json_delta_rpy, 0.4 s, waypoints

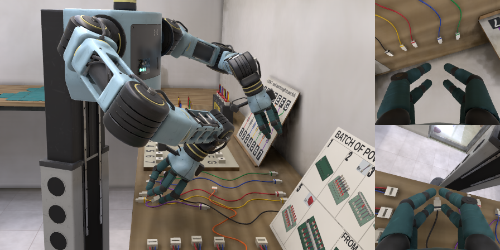R 208 -141 88, -61 -14 -78, -53 80 27, 3, tips 19 -10 131, 19 10 131, -19 14 132, -19 -14 133. L 436 232 185, 44 21 -87, -14 98 16, 22, tips 19 19 131, 19 -19 131, -19 -19 131, -19 19 131. Base. Camera 590 -1086 509, -30 92 -24, 95 32 3

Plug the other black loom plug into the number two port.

{"right": {"position": {"x": 46.9, "y": -4.7, "z": 8.4}, "rotation": {"roll": 19.3, "pitch": -16.5, "yaw": 4.6}, "index": {"index_x": 0.0, "index_y": -0.4, "index_z": -0.1}, "middle": {"middle_x": 0.0, "middle_y": -10.6, "middle_z": -3.9}, "ring": {"ring_x": 0.0, "ring_y": 10.6, "ring_z": -4.1}}, "left": {"position": {"x": 9.1, "y": -44.3, "z": -16.2}, "rotation": {"roll": 13.8, "pitch": 10.7, "yaw": -28.0}, "thumb": {"thumb_x": 0.0, "thumb_y": 0.2, "thumb_z": -0.1}, "index": {"index_x": 0.0, "index_y": -0.3, "index_z": 0.1}, "middle": {"middle_x": 0.0, "middle_y": -0.4, "middle_z": 0.1}, "ring": {"ring_x": 0.0, "ring_y": 0.4, "ring_z": 0.1}}, "base": {"forward": 0.2, "left": 0.2, "turn_left": 0.0}}
